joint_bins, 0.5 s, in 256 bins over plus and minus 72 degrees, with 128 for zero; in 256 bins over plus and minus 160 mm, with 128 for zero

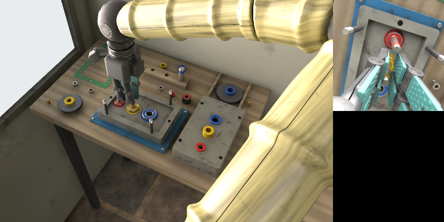R joints 123 33 55 114 -69 -66 -7, 656 -82 80, -1 0 -100, 96 -26 -1, 11. Torso joints 537. Camera 116 -295 707, 62 12 -77, 20 -98 0

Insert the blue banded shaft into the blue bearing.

132 130 131 125 134 122 123 59 127
